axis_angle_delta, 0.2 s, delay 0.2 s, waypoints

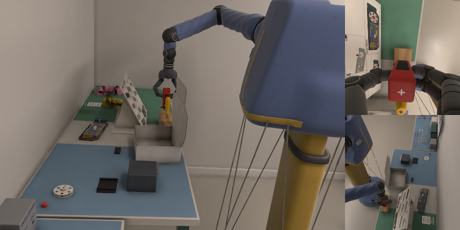R 564 -446 171, -1 0 -100, -97 -23 1, 36, tips 0 -31 158, 15 28 160, -15 28 160. Camera 326 1336 666, 10 -94 -32, -99 -13 8

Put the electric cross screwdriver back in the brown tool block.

position: 0.0 -0.1 -0.1; rotation: 0.48 -0.59 0.65 0.8; gripper: 4.2; thumb: 0.0 -0.4 0.0; index: 0.0 0.4 0.0; middle: 0.0 0.4 0.0
